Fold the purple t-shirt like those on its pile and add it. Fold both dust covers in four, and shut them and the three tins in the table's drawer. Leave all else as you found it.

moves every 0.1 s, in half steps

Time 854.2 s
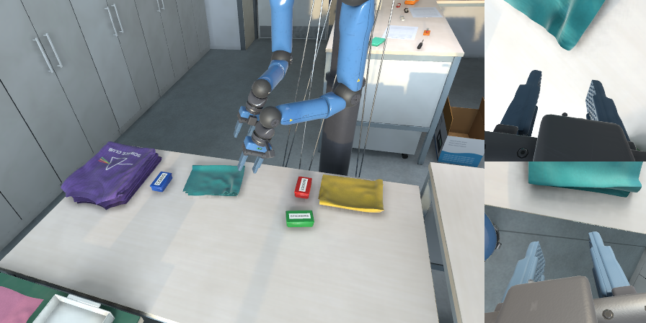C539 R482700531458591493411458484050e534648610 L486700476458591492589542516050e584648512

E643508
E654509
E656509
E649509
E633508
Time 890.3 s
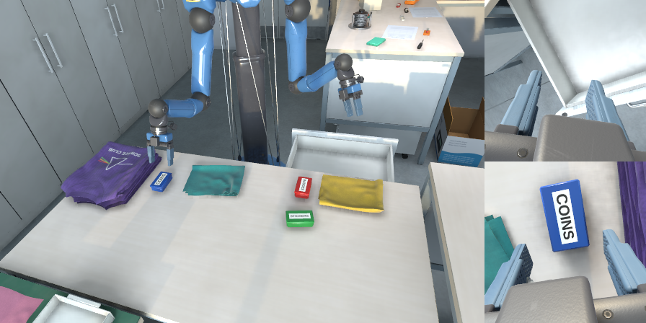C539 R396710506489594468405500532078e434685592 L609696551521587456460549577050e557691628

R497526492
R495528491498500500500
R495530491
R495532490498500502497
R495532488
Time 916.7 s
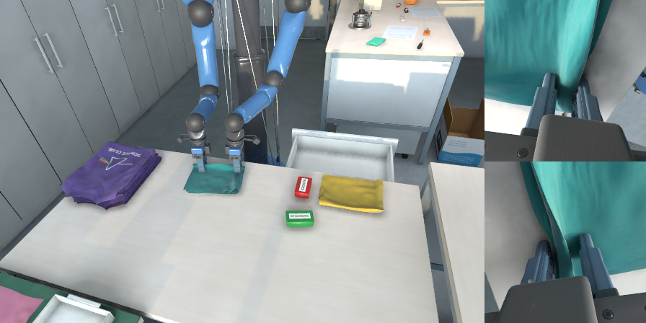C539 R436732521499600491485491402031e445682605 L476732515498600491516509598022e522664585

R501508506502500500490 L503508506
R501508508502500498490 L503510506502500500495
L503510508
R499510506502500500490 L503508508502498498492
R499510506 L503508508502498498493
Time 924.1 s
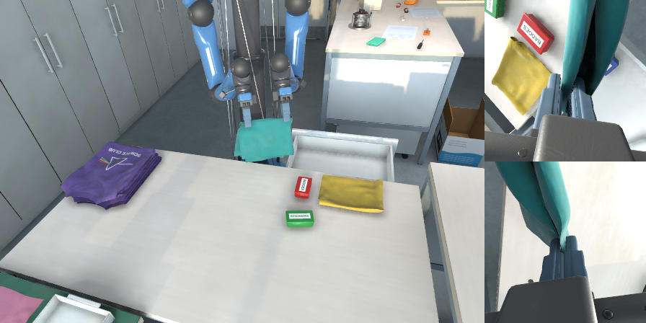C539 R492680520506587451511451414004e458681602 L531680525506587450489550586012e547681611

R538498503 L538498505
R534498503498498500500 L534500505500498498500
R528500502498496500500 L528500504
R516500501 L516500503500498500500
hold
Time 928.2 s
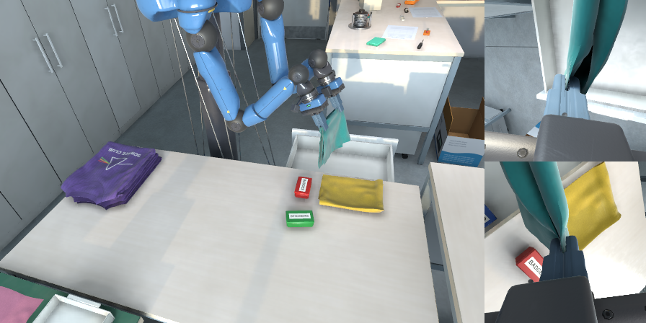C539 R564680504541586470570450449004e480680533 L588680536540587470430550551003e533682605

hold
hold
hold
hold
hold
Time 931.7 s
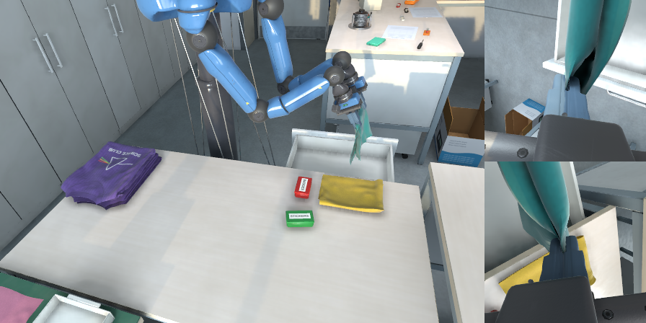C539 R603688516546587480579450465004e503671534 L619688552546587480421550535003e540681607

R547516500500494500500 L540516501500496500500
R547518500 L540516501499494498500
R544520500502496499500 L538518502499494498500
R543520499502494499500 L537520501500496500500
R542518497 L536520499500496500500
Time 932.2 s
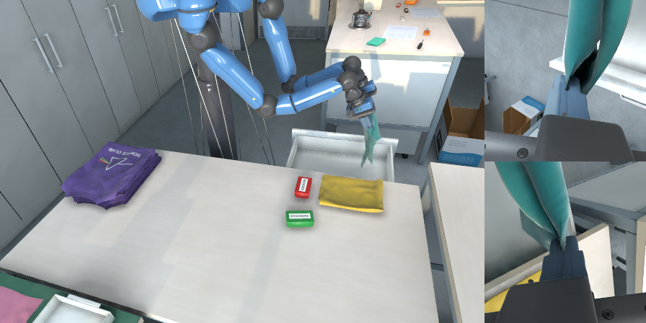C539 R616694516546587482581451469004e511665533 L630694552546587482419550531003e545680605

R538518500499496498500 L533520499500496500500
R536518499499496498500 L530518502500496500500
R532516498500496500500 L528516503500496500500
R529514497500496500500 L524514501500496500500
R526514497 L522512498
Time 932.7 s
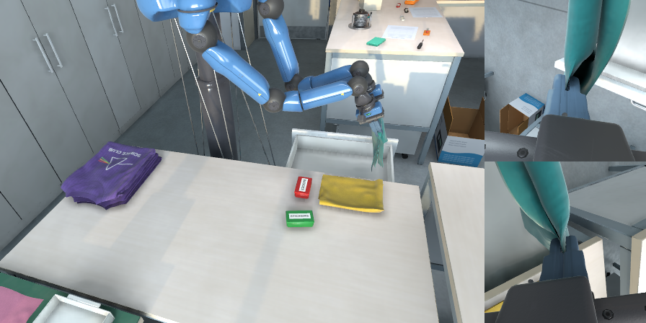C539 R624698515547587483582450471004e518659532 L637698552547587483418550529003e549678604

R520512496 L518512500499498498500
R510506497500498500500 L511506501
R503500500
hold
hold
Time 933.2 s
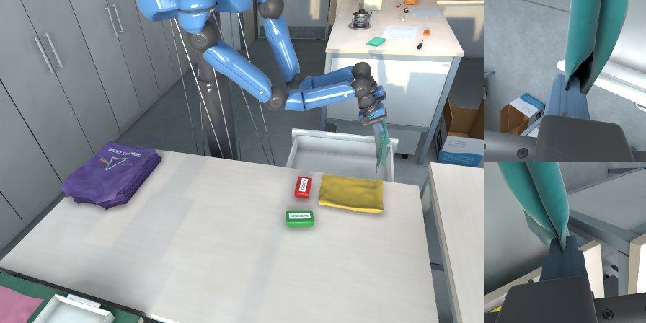C539 R627700515547587484582450472004e520656532 L640700552548586483418550528003e550678604

hold
hold
hold
R500504500 L500504500
R499516498e497520500 L498518501e502518499
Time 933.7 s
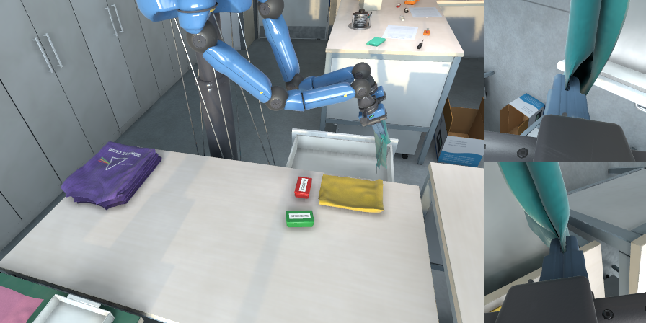C539 R627700515547587484582450472004e520656532 L640700552548586483418550528003e550678604

R497532500e497538500 L498534501e502536499
R498544501e498546501 L500542500e502542499
R503544500e500542500 L502542499e502540499
R502538499e500542500 L500538500e502540499
R500522500e500532500 L498524501e502530499
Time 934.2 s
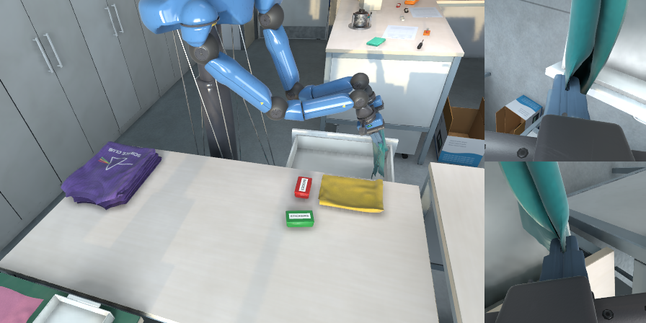C539 R627712515547587484582450472004e520668532 L640712552547586483418550528003e550689604

hold
hold
hold
hold
hold
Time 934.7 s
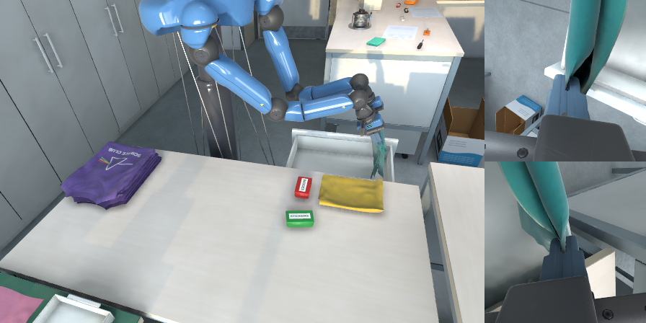C539 R627712515547587484582450472004e520669532 L640712552548586483418550528003e550691604

hold
hold
hold
hold
hold
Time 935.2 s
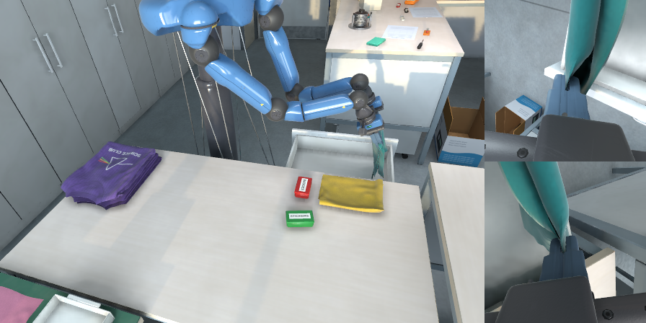C539 R627712515547587484582450472004e520669532 L640712552548586483418550528003e550691604

hold
hold
hold
hold
R507500496 L507500496
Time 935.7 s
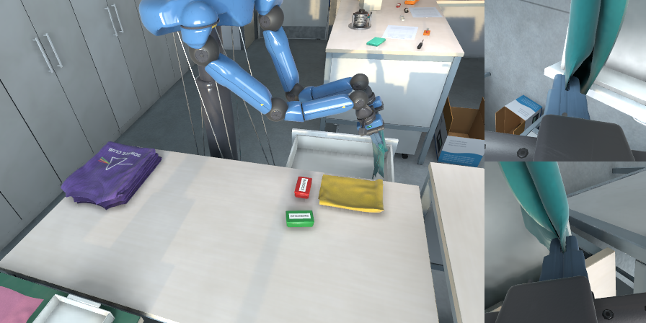C539 R627712515547587484582450472004e520669532 L640712552548586483418550528003e550691604

R516500495 L518500493
R521500494 L522500492
R522500492 L522500492
R521502491 L519502492501500502500
R519502492 L518502493
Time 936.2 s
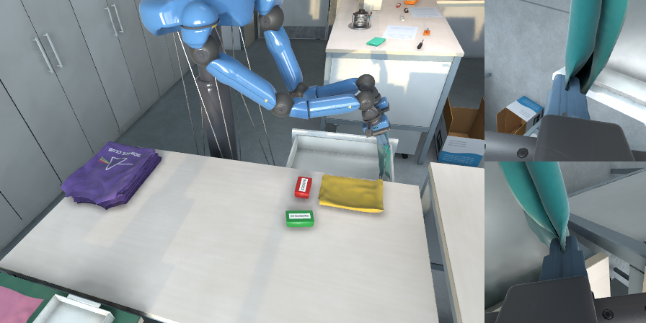C539 R633713513547587484582451472004e525663531 L645713550547587484418550528003e555688601

R516502495 L516504495
R512504496 L513504494
R510506497 L510504497
R506508498 L506508498
R500512500500500497500 L497514500
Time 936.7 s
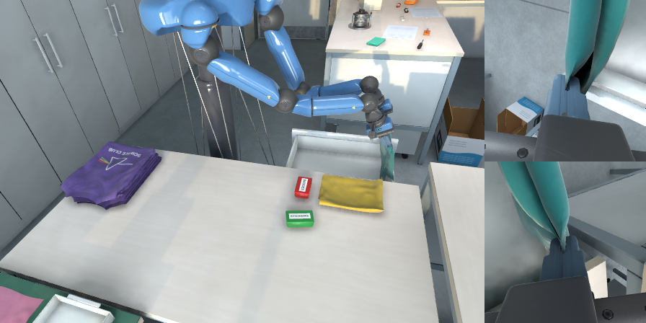C539 R636715512547587484582450472004e529658530 L649715549547587484418550528003e557687600

R491518502 L491518502
R485526504500500500500 L487524506
R482528507 L482528507
R476532509 L478532508
R472532510 L472534510
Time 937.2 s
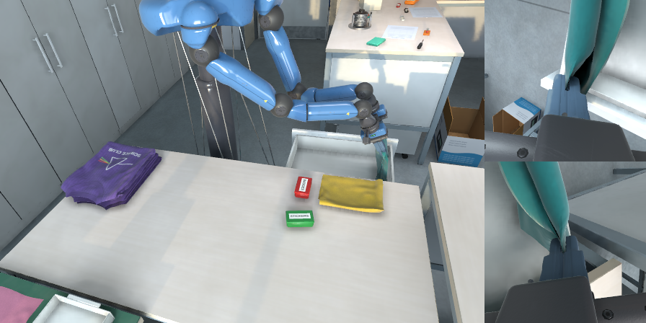C539 R632722513547587484582450472004e525664531 L645722550547587484418550528003e552690603

R466534512 L465534511
R460536514 L459534513
R457534514 L459534516
R457534514 L460534514
R460534514 L460534514
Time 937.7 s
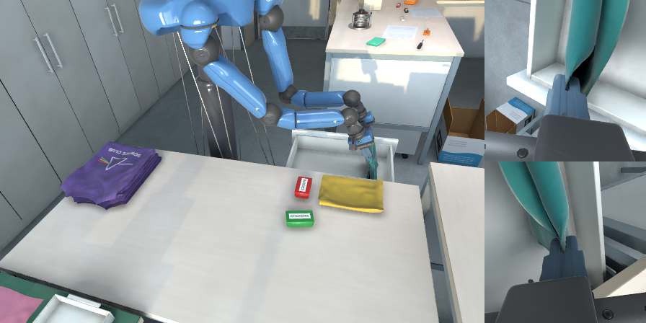C539 R620733517548587484582450472004e514675533 L633733554547587484418550528003e542693609

R462534513 L462534513
R463532512 L463532512
R465532511 L463532512
R468532511 L466532512
R470530511 L469530510
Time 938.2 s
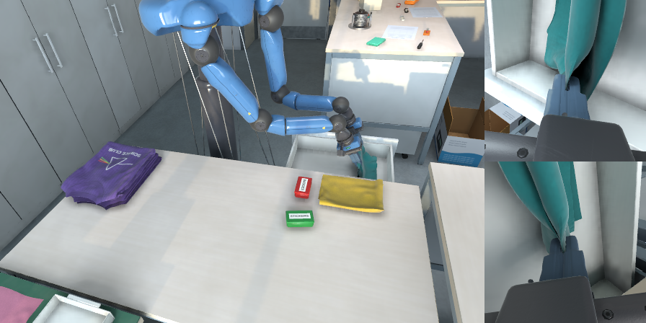C539 R610742520547587484582450472004e504682535 L623742558547587484418550528003e533696615

R472530510 L474530509
R475528507 L475528510
R478528508 L476526509
R478526508 L478526508
R479524506 L479524506
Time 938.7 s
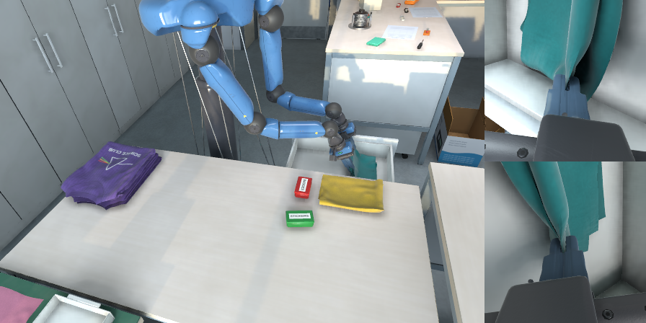C539 R604750523548586484582450472004e498686536 L617750560547587484418550528003e527696619

R482522507 L481522505
R484520505 L484520505
R485518504 L487518506
R487516503 L488516504500498500500
R490514503 L490514503
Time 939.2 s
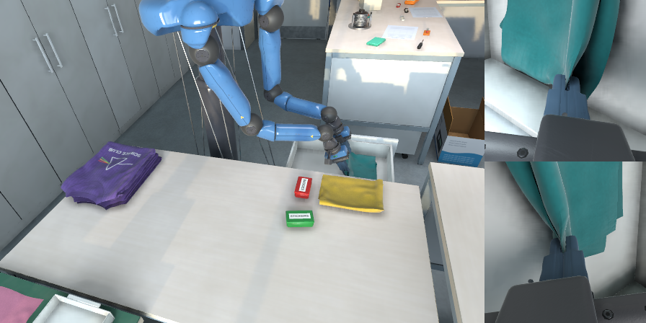C539 R600755524547587484582450472004e494688536 L613755561547587484418550528003e524696621

L494508502
R498502501
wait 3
R500498500500500500505 L500498500500500500510
L500500500500500500507
L500500500
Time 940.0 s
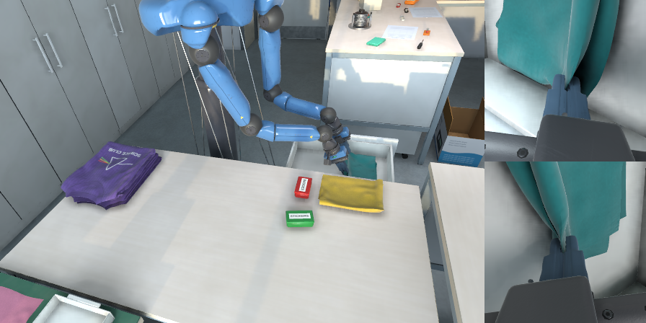C539 R599756524547587484582450472005e493688537 L612756561547587484418550528010e524696622

hold
L500498500500500500497
L500498500500500500495
L500500500500500500505
hold
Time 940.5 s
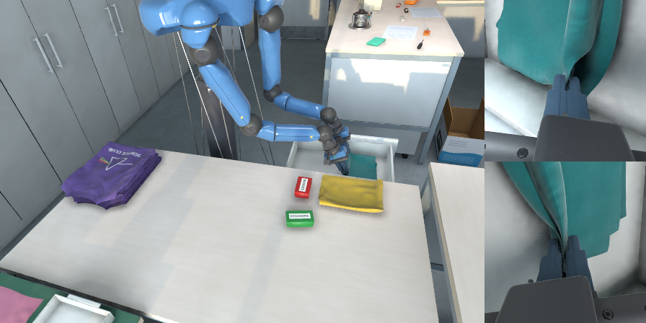C539 R599756524548587484582450472008e493688537 L612756561547587484418550528003e524696622

hold
hold
R500500500500500500510 L500498500500500500508
R496500501 L496498501
R491500502500500500519 L491500502500500500509
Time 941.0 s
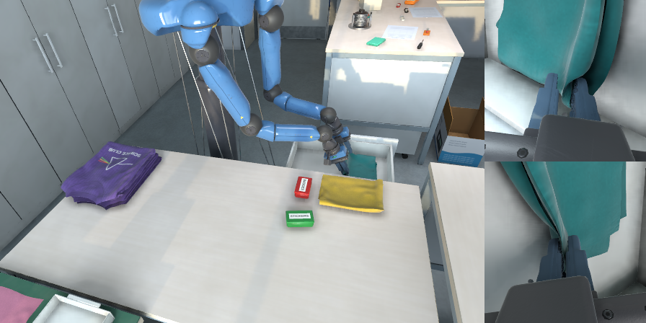C539 R599756524547587484582450472008e493688537 L612756561547587484418550528018e523696622

R490500503 L490500503
R490498503500500500528 L490500503500500500509
R490500503 L490500503
R491500505 L490500503
R491498505 L490500503
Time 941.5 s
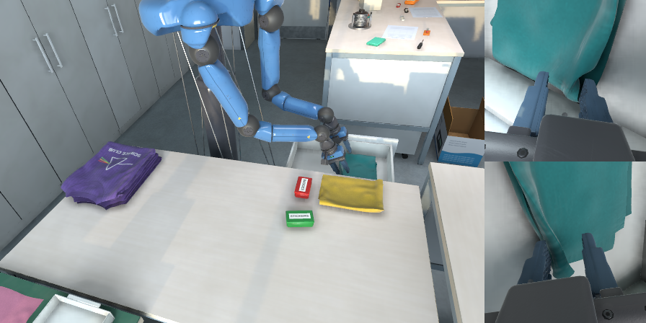C539 R596756525547587484582450472036e490689537 L609756562547587484418550528036e521696624

R490500503 L490498503
R485500504 L488498504
R484496505 L484498505
R482496507 L481496508
R479496506 L479494509
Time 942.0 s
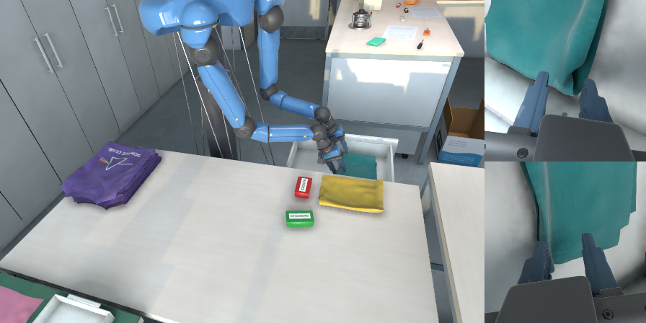C539 R592755526547587484582450472036e486691537 L605755564547587484418550528036e519696626

R478494508 L479494506
R479490506 L479492506
R481486505 L479486506
R482482507 L482480507
R487474506 L487474506
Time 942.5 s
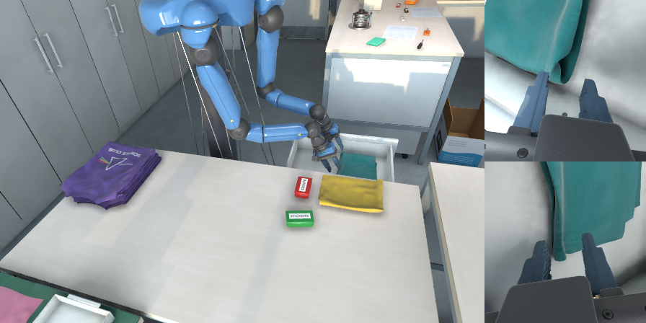C539 R587752528547587484582450472036e479693538 L600752566547587484418550528036e515695630

R490468503 L490468503
R493468504 L491468502
R494470502 L496470501
R498480501 L498480501
hold
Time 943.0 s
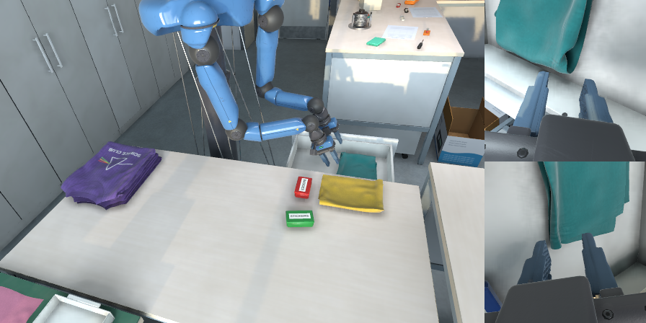C539 R585745529548587484582450472036e477694538 L598744566547587484418550528036e513695632

hold
hold
R502488499500500500503 L494490499500502500503
R502476499501500502505 L489478499500506500505
R502468496 L485470497501508502500
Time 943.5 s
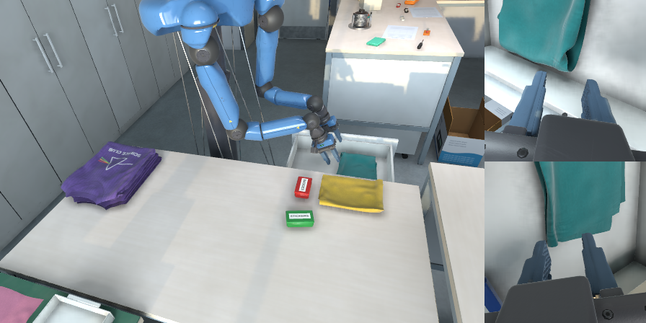C539 R585741529547587485582451472036e478694538 L596741566546587483418549530041e513695633

R503464495500500503509 L482468497503508503504
R505462493501500504500 L478462495500508503500
R507460489501500504503 L477458493500508503503
R506460479502500506500 L477456491503512503500
R509460470502500506503 L476454486503514503503
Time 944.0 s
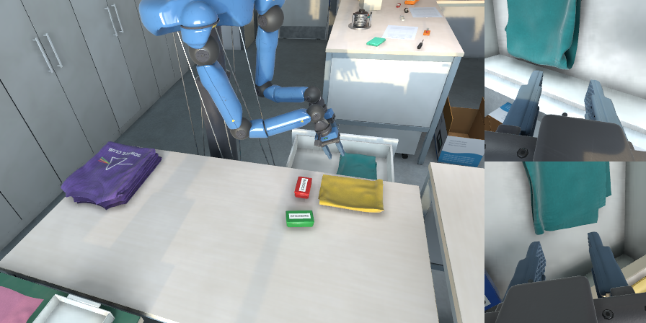C539 R587730525543589486584454471051e482692537 L590730564542588480420547539051e513695634

R510464458502500509500 L474454480501514504500
R512466449502500509500 L474454475501512504503
R513470443502500506500 L477456472503512503500
R512474441502500506504 L479460474503512503500
R510478446502500506500 L480468475501510504500
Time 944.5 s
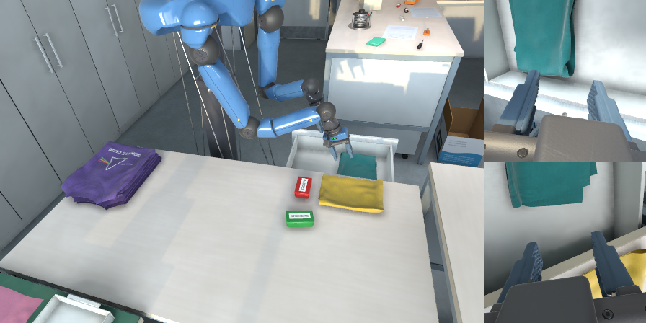C539 R590722510537592488587461471055e492689532 L583718557537590477424543548054e517696631

R509482457501500504500 L485474479500508503500
R505490475 L491484489
R501498492
hold
L500500500
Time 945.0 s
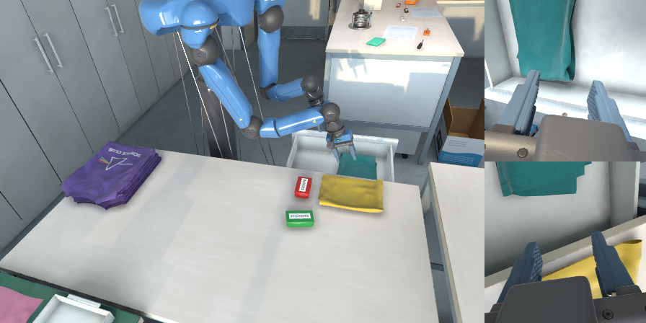C539 R591720506536593488588462471055e495687529 L582715555535590476425543550054e519696628

R499498498500502500500 L502502499
R491494492502506499500 L511506494501498502500
R480490485504510499503 L522510489501496502495
R471488477506514498500 L530512486500494500500
R467486473506518498504 L533516483500494500490
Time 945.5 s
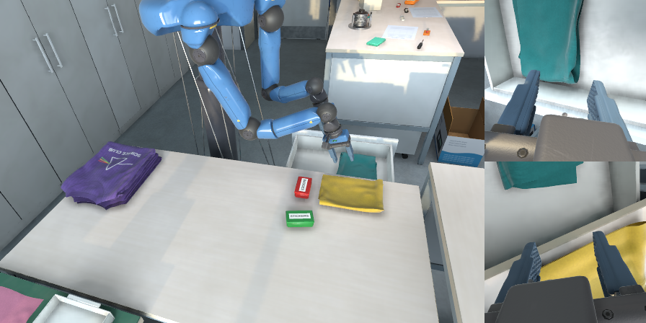C539 R586718501536592488584462461059e492688529 L587718552536591478423542548054e521696625

R465484469507520499500 L534518482500494500500
R461484468509520498500 L539520481500492500485
R458484464509522498500 L543524480501492502500
R457484460509524498504 L543528480501492502494
R453486455510524497500 L544530477500492500500
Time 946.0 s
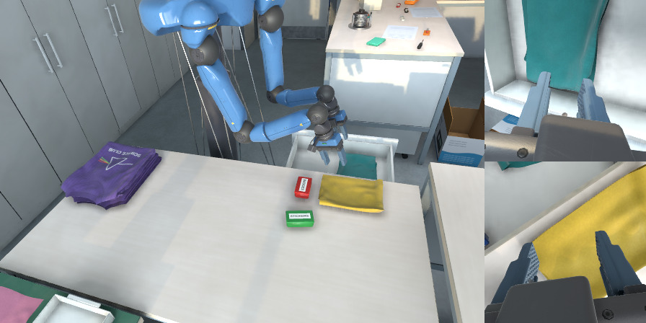C539 R576714493535593488574464443063e486690526 L597724548536591481419541543032e528696617

R451486452510526497500 L546530478500492500494
R448488452510528497500 L545532479502490499500
R447492451510528497504 L545536479501490502494
R448494449512526498500 L548540476501492502500
R447496448514526499500 L551542474500494500493
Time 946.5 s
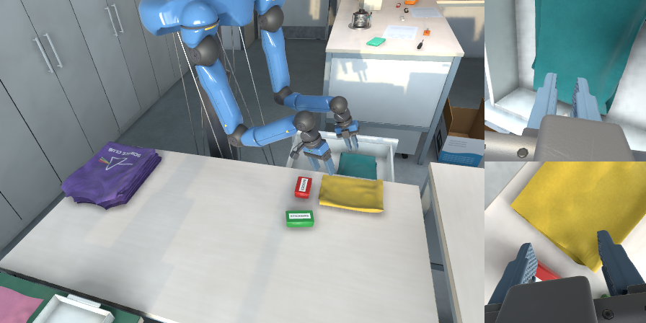C539 R560711478535593489554470421067e480692523 L612735540537592485416540536014e536694608

R447496445514526499500 L551546474500494500500
R446496443513528497504 L551550474500494500496
R446496443513528497500 L548550476500494500500
R447496445514526499500 L542548479500494500493
R449496444514524499500 L533544483500494500500
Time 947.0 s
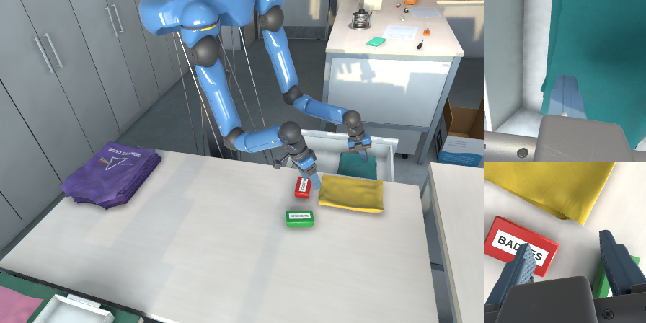C539 R545710462535593493531482407071e476692518 L625749534537592487413539531000e546690599

R450496445513524497503 L522540489
R453498445512524498500 L513534494500498500500
R454498447512524498500 L509528498
R457498450512522498500 L506522498
R461498455512520498503 L503520500
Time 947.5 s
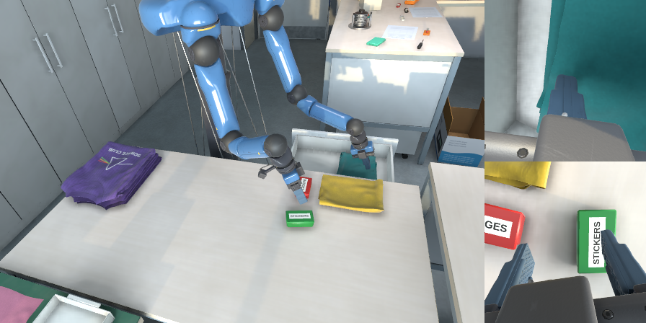C539 R533709447536593497509493401077e473690511 L628758532537592488413539530000e551688595

R465498457509518498500 L502516499
R467498460507516499500 L502514499
R469500466507514499500 L502512499
R476500471507512499500 L500510500
R486498483
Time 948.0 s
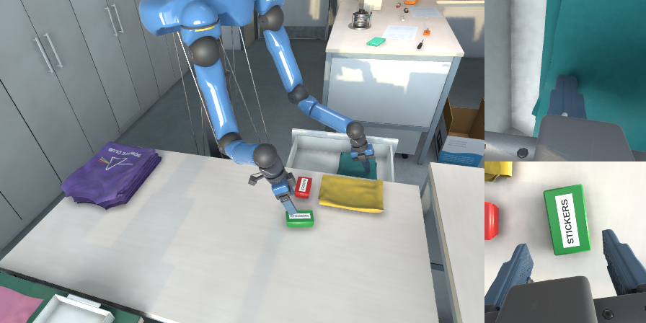C539 R525709438537593499496500400077e472688504 L629761532537592488413539530000e552687594

R496498495500502500500
L500500503
hold
L500500500
hold
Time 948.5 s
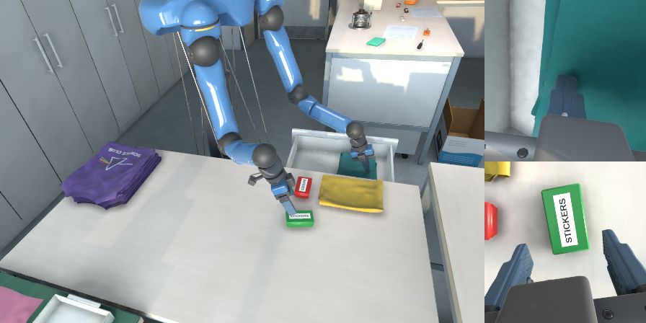C539 R525709437537593498495500400077e472688504 L628762532537592488413539530000e552687594

L500500500
L500502500
L500504500
L500504500
L500504500
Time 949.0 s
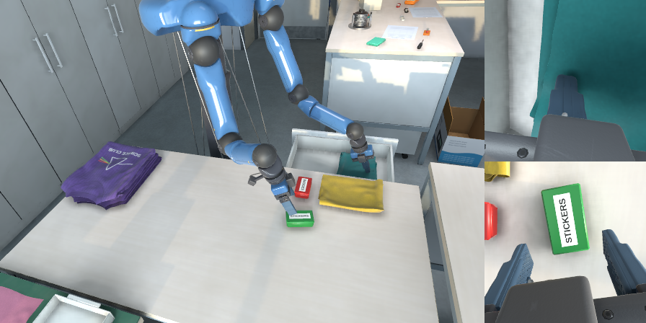C539 R525709437537593498495500400077e472688504 L628763532537592488413539530000e552687593

L500504500
L500504500
L500504500
L498504501
L498504501
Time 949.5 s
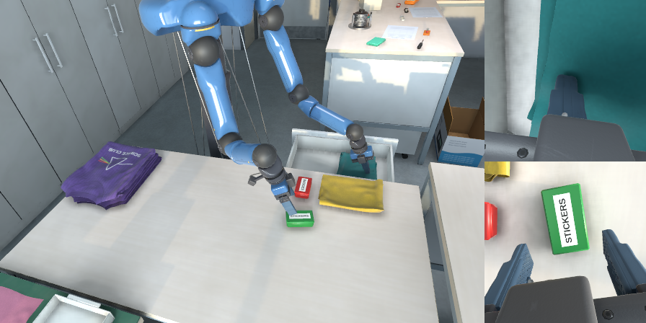C539 R525709437537593498495500400077e472688504 L628764532537592488413539530000e552687593

L500506500
hold
L502504499
L504504499
L507504496
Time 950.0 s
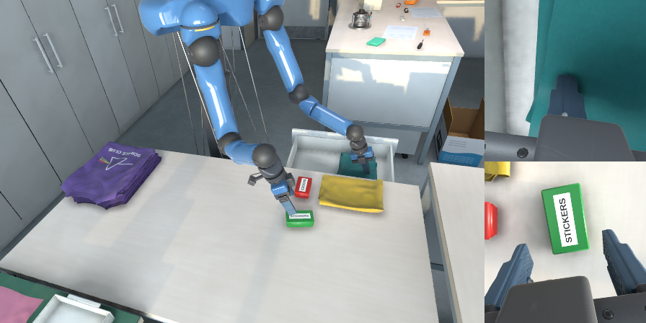C539 R524709437537593498495500400077e472688504 L629765532537592488413539530000e553686593

L512506496
L512504496
L512504496
L515506493
R500500500 L515506493
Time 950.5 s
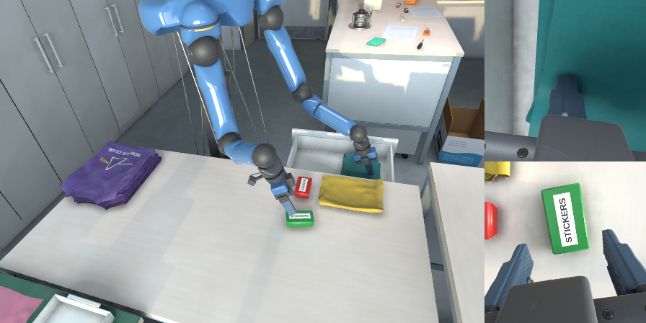C539 R524709437537593498495500400077e472688504 L633765530537592488413539530000e557684590

L513504494
L513506494
L513506494
L513504494
L512504496
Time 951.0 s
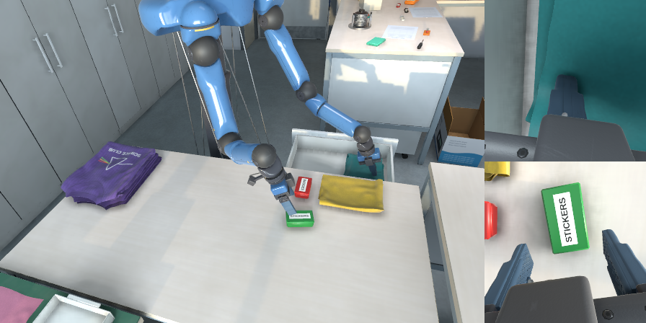C539 R524709437537593498495500400077e472688504 L636765528537592488413539530000e560681587

L510506497
hold
hold
hold
L501504502
R503502500 L500496503
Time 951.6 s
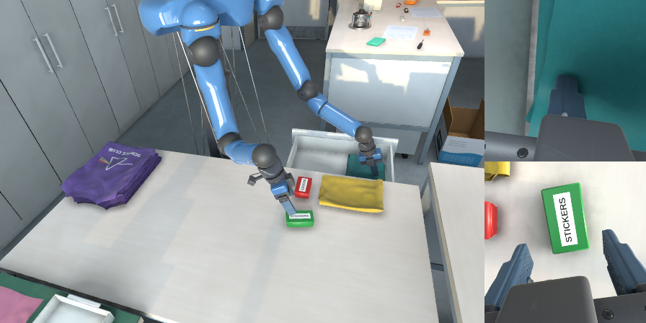C539 R524709437537593498495500400077e472688504 L637765528537592488413539530000e562680585

R504506499 L498484504500500500510
R503508500 L497474505500500500506
R501508502 L494468505500500500507
R503508500 L490464503
R503508500 L487458500497500500509
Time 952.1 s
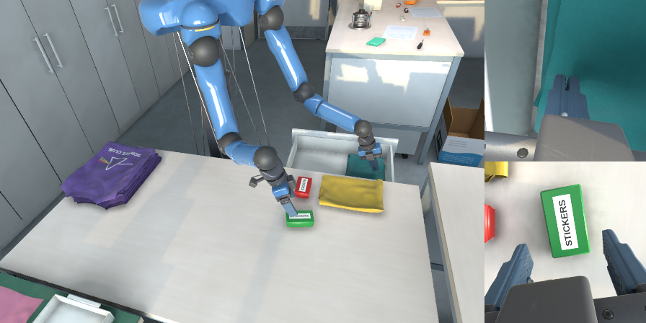C539 R525711437537593498495500400077e472688504 L636758529537592488413539530002e558683589

R504510499500502500500 L482452497495500504500
R504512499 L473446496496502508517
R504512499 L464436493498502510500
R503512500 L454428491496502511508
R503512500 L441424488496502511500
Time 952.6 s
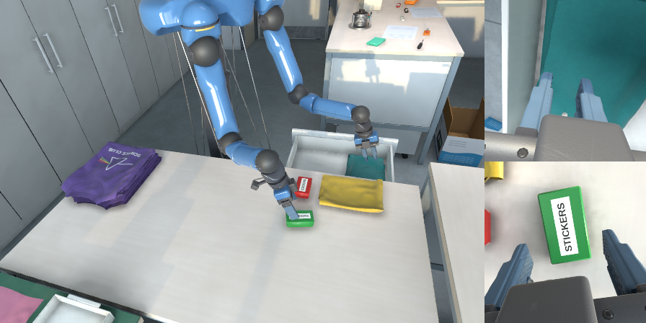C539 R527714437537593498494500400077e472689505 L627741528530594484411534530028e552687593

R506512501 L433422485496502511509
R506514501 L428430481494504512500
R504514499 L427440480494504512507
R504514499 L427454480494502512500
R507514499 L427464477494502512505
